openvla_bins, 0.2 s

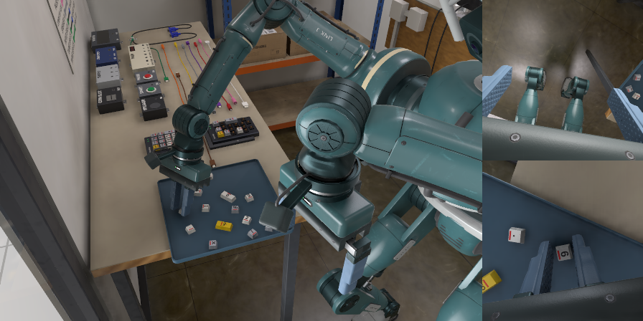R -139 107 880, -17 91 39, -80 -36 48, 23. L 98 118 506, 4 77 64, -53 -53 67, 110. Base. Camera 1465, -4 -77 -64

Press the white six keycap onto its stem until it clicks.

128 128 128 128 128 128 54 128 128 128 128 128 128 255 128 128 128
